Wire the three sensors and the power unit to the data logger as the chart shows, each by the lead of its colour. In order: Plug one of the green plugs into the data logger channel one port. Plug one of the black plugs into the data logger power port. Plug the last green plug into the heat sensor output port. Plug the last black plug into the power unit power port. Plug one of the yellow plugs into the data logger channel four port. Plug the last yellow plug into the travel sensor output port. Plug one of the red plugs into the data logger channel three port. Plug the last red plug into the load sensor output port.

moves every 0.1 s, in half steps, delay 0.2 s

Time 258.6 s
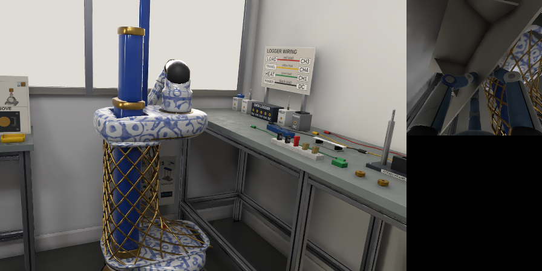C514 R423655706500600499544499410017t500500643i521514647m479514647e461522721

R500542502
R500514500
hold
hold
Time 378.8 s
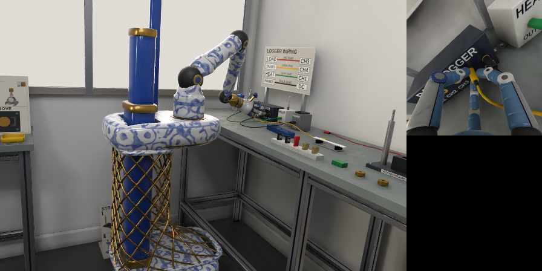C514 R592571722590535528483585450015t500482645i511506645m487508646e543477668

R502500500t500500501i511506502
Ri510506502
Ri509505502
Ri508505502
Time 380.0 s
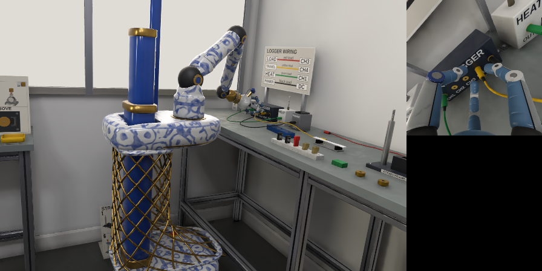C514 R586562723589535529481587454034t500477647i525515648m481511646e538468664

R488466470521512512500
R511476453516522511500i499499500
R533484437510530508500
R545490426503536507500
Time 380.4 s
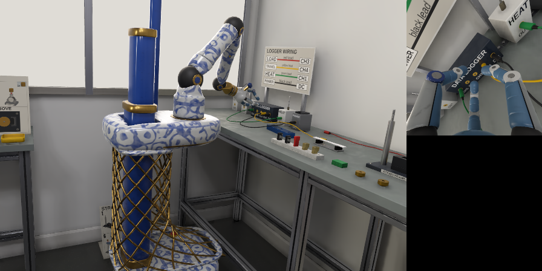C514 R581554718588538530471591470030t500477647i520512646m481511646e534461657

R550492419501538508500
R552494419503538506500e511492471
R554498419503538506500
R554500419503540506500
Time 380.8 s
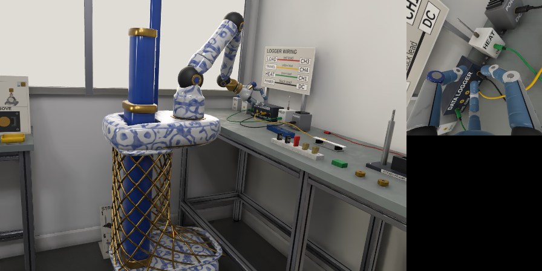C514 R590552702590542509460590483030t500477647i520511647m481511646e535458651

R552502419503540506500
R552502419503538506500
R553504417505538505500
R553504417505538505500
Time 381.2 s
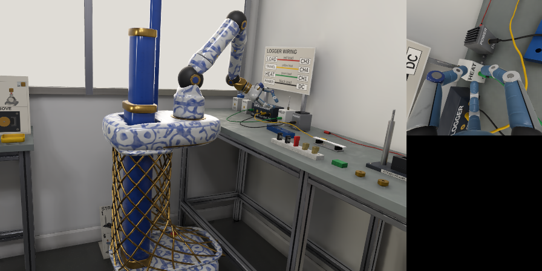C514 R603553681587546482453588499030t500477647i520511647m481511646e538458646

R553504417505538505500
R553504417505538503500
R553506417505538503500e530516474
R553506417507538503500
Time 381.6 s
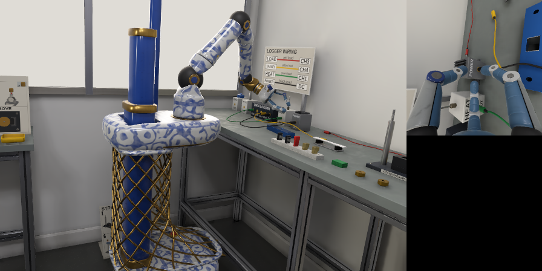C514 R614554663577550461452586517030t500477647i520511647m481511646e542459641

R553506417507538503500
R553512417506538501500
R552524419506536501500
R547534426506532501500
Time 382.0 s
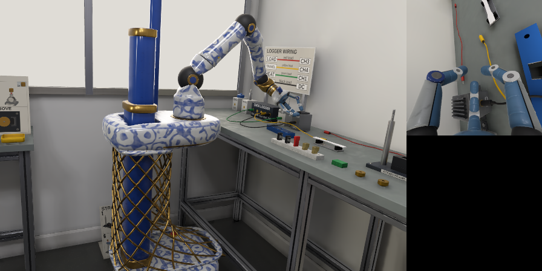C514 R623555646565554446456584532030t500477647i520511647m481511646e549464636

R539540438506526501500
R528534454504518499500
R515522473502510500500
R506510489500506500500
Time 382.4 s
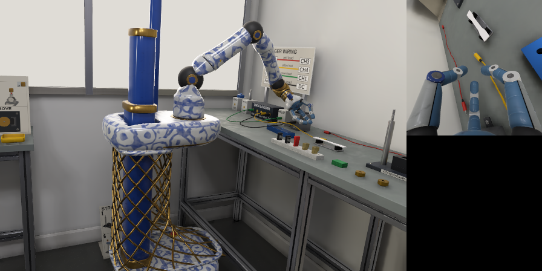C514 R632563631551557436464582545030t500477647i520511647m481511646e556472633

R502504498
hold
hold
hold
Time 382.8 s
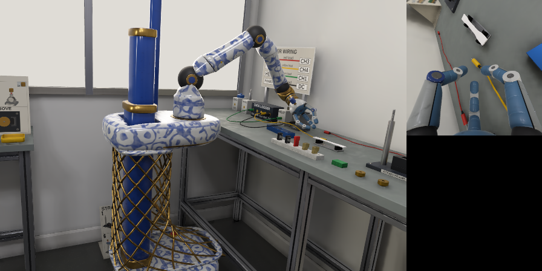C514 R633565629548557434466582546030t500477647i520511647m481511646e558473633

hold
R510508488500498500500
R520516476502496498500
R530524466502494498500
R533526461500494500500
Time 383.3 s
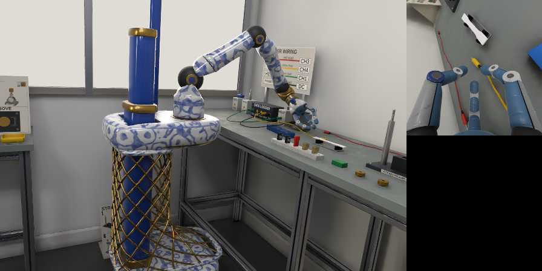C514 R634566627549557434465582546030t500477647i520511647m481511646e558474632

R532528463500494500500e518522476
R527528468500494500500
R517528481
R506522491
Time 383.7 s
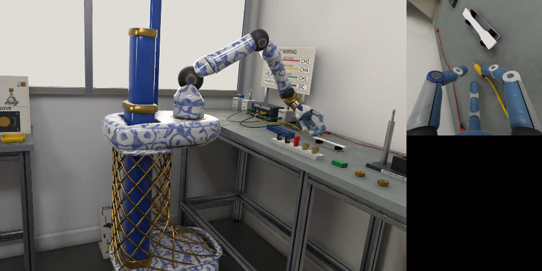C514 R642573619552557436464582544030t500477647i520511647m481511646e562479628

R502518498
R500512498
R500510500m499502501
Ri500504501
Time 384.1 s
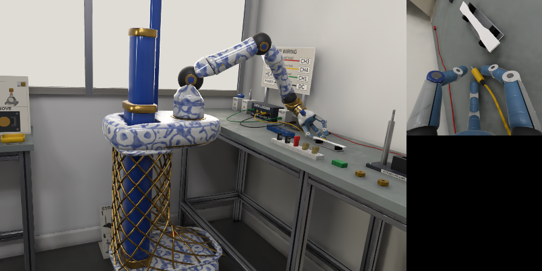C514 R643576618552557437464582544028t500477647i520509646m481509646e563481628

R502506498
Rm498506502
Rt500504500i491499501m508498501
Ri487497497m513496496
Ri489497497
Ri496500499m505499498
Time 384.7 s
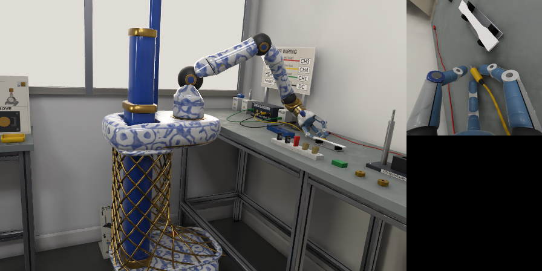C514 R643577618552557437464582544018t500480647i514505646m486505646e564481628

Ri497504500m505502499
hold
Ri498504501m505501500
hold
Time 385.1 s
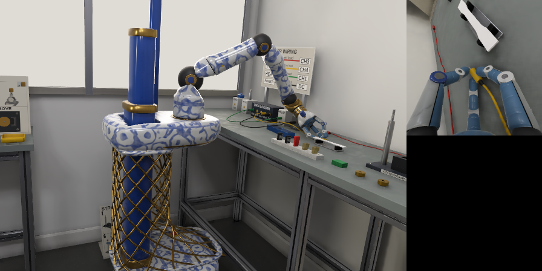C514 R643577618552557437464582544015t500481647i514505646m488505645e564482628

Ri499504501
Ri499505501m504501499
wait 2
Ri484494491m515493491
hold
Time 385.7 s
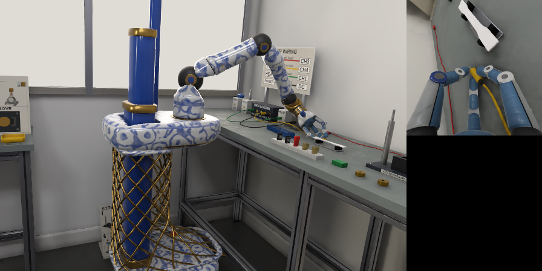C514 R643577618552557437464582544015t500481647i514505646m488505646e564482628

hold
Ri486497493m514498493
Ri486499494
hold
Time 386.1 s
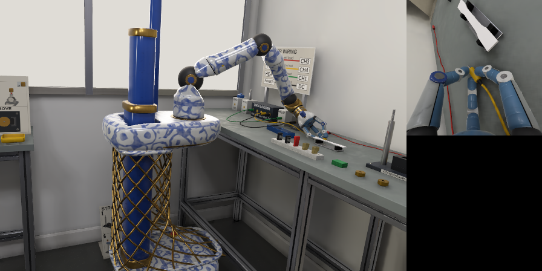C514 R643577618552557437464582544013t500481647i513502645m489501644e564482628

hold
hold
hold
R500494500
R500486500
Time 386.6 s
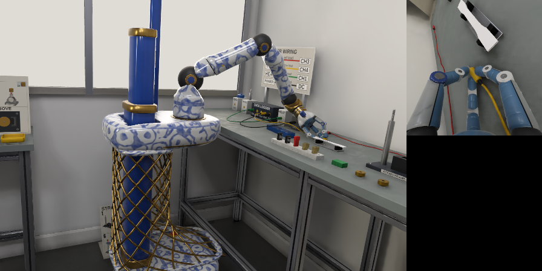C514 R643577618552557437464582544013t500481647i513502645m489501644e564482628

R496474503
R493464505
R492460510
R492462512
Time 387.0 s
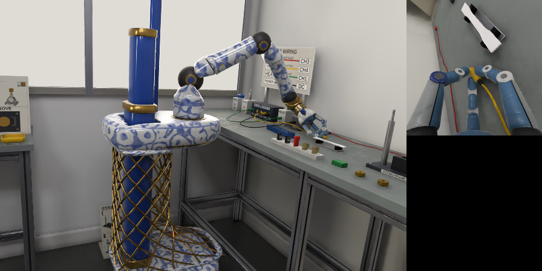C514 R642572618552557437464582544013t500481647i513502645m489501644e562478628

R494476509
hold
hold
hold
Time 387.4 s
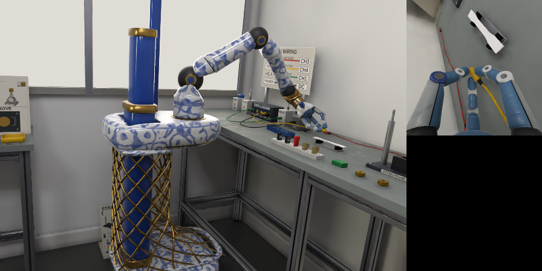C514 R641567620552557437464582544013t500481647i513502645m489501644e559475628

R483492516502494500500
R464484533502488500500
R446472549500484500500
R436470559500480502500
R431468564500478502500
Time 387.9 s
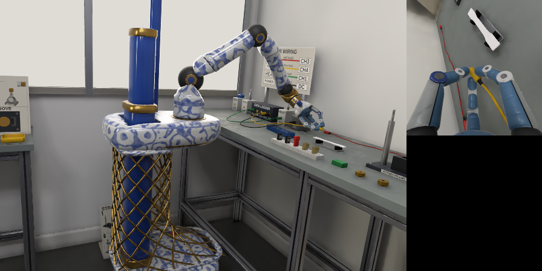C514 R636565625556557441461582542013t500481647i513502645m489501644e555469629

R427468567500476502500
R426470569500476502500e452456507
R428472569502478502500
R428474569503476504500
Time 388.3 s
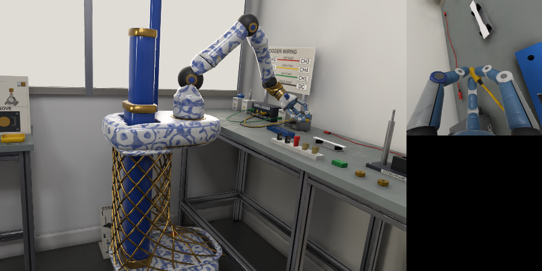C514 R622558639565558451454581535013t500481647i513502645m489501644e544459632

R428476569501476504500
R426476569500476502500
R426478571500476502500
R426480571500476502500
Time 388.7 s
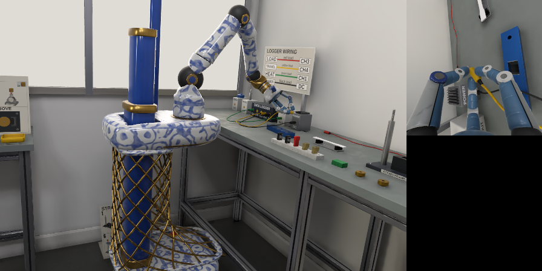C514 R607553654572559464447581527013t500481647i513502645m489501644e534451634

R426482571501476504500
R426482571501476504500
R426484571500476502500
R426486571500474502500
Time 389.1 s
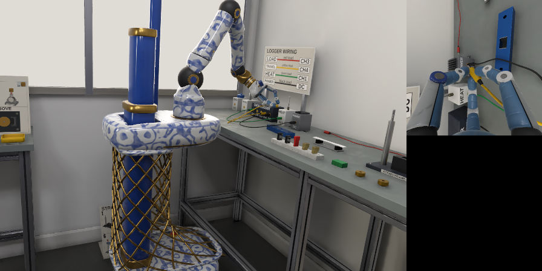C514 R591549670577560478442580518013t500481647i513502645m489501644e524447637

R428490569500474502500
R426490571500476502500e481496508
R426492571501476504500e488500510
R428494571501474504500
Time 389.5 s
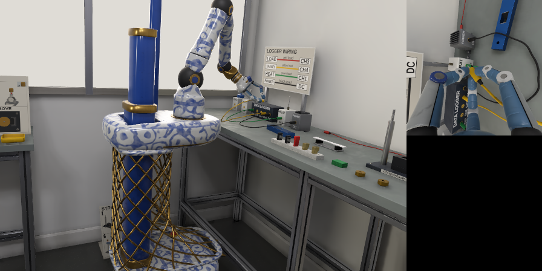C514 R575546685579561492440579506013t500481647i513502645m489501644e518445640

R428494571500474502500
R428496573498476502500
R435498575498476502500
R453500582500476502500
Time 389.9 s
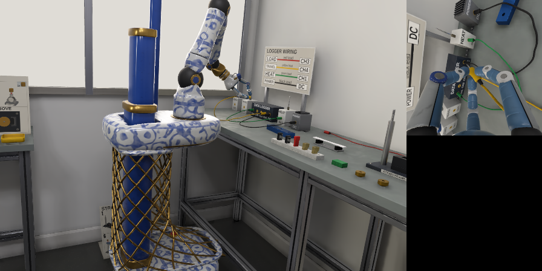C514 R560545701578562506438578495013t500481647i513502645m489501644e516446644

R470500589502478502500
R492502595502482502500
R505506599500484500500
R511514600500484500500e539546554
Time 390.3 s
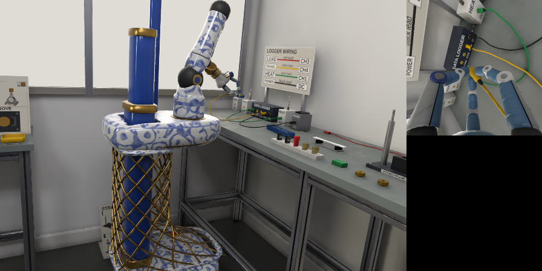C514 R551545720575563518439578485013t500481647i513502645m489501644e520450652

R511520600502484500500e537550554
R513524599502484500500
R513530599502484500500
R512536593502486500500
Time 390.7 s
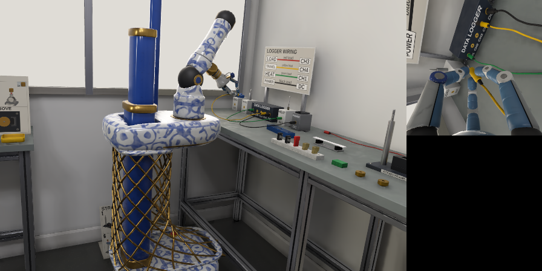C514 R553548741573564526440577478013t500481647i513502645m489501644e527461665

R512542587504486499500
R515548570504488499500
R520552551502492500500
R522548530
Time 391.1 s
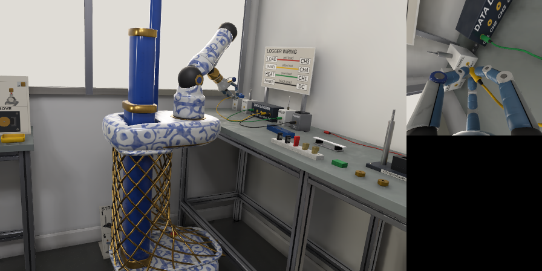C514 R555558762570564533443577472013t500481647i513502645m489501644e530473676

R519540515
R515526503
R510512500502498500500
hold
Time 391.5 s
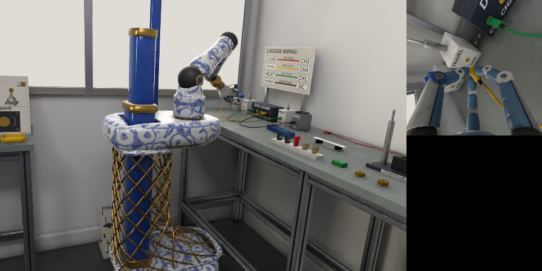C514 R559566766569563534443577472013t500481647i513502645m489501644e532480680

R502502500
hold
hold
hold
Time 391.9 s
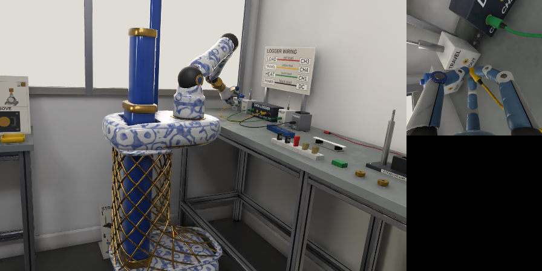C514 R560567767569563535444578472013t500481647i513502645m489501644e533480680

hold
R507502503
R512506508
R516508511
R514506512500500498500
R512504508
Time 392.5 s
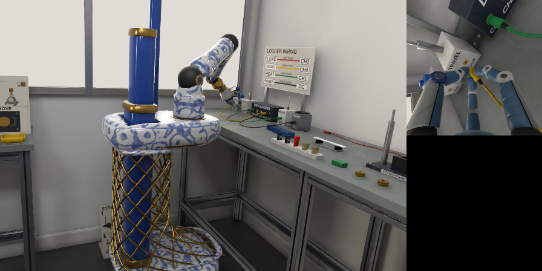C514 R561568768569563535444578472013t500481647i513502645m489501644e533482681

R507506507500500500500
R505504507
R505502507
R505500505
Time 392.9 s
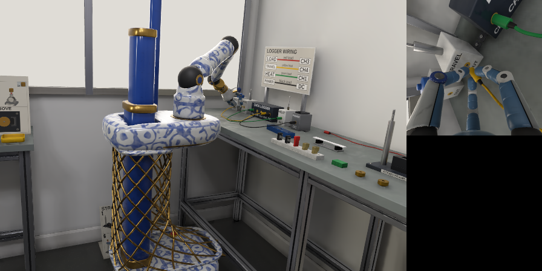C514 R564569769570563535444578472013t500481647i513502645m489501644e533484682

R507500503502500498500
R506500501504500491500
R506502501509500482500
R506502501512500477500
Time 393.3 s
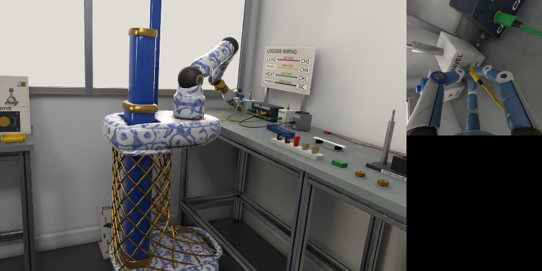C514 R565569770570562535445579472013t500481647i513502645m489502644e533485683

R508500500512500477500
R509502502512500475500
R507504505512500475500
R507502503510500480500
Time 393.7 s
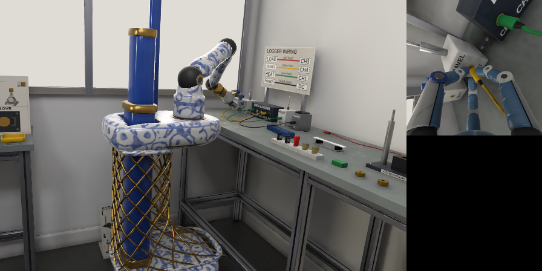C514 R566569771579548539458588478013t500481647i513503645m489503645e530488686

R508500500508500486500
R508498500505502493500
hold
R506500501502500498500
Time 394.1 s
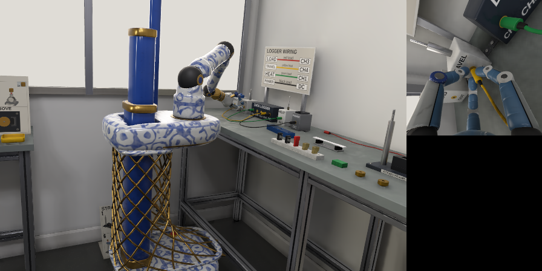C514 R566569771584535542469594484013t500481647i513504645m489503644e529490688

hold
hold
Rt500491500i504503500m496503499
Ri507504499m493504499
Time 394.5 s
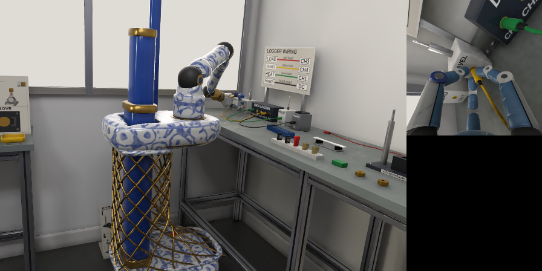C514 R566569771584534542470594485013t500481647i513503645m489503644e529491689

hold
Ri507504499m493504499
Rt500495500i505503501m491505500
Rt500494500i502501501m495503501
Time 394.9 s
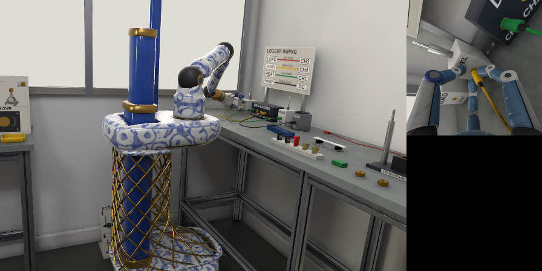C514 R567569771584534542470594485026t500474646i519507644m484506643e529491689

Rt500493500
Rt500493501m500500501
Rt500495501
Rt500498502
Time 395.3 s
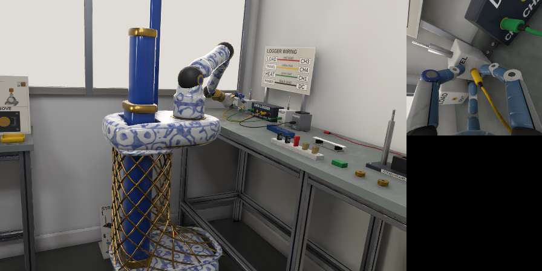C514 R567569771584534542470594485035t500471646i522509645m478509644e529491689

Rt500500502
Rt500502503
R502502502t500502500i498503501m499504502
R498508498t500506500i494500502m504501503
R495514495t500511499i490498501m508499502
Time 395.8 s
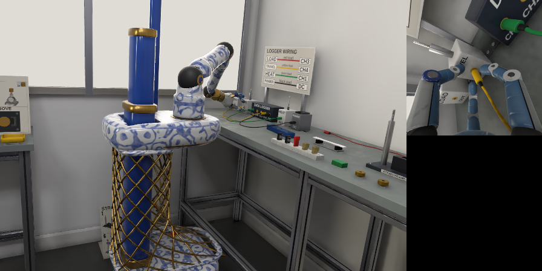C514 R567569771584533542470594485034t500472648i521509645m478510644e528491689

R493510493t500513500i490496501m509496501
Rt500512500i495497500m510495500
Rt500506500i496498500m505497500
Rt500502499i498499499m501499499
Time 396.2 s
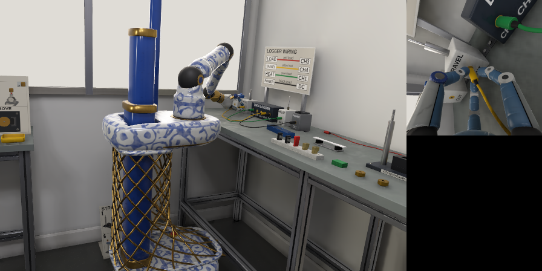C514 R566571770584534542470594485015t500484647i512507647m486508647e528491689

Rt500506496i492495495m506496495
Rt500511494i487492492m512493492
R500500500t500513493i485492491m515491491
Rt500518490i480489487m519489487
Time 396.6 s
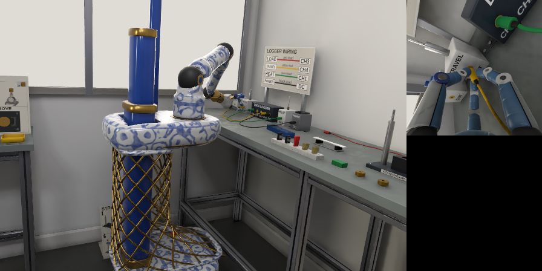C514 R566571770584534542470594485011t500485647i510505646m488507646e528491689

R500500502t500520489i478488485m522487485
R505500505t500520489i478488484m522487484
R507498507t500520489i478487484m523486484
R511498506
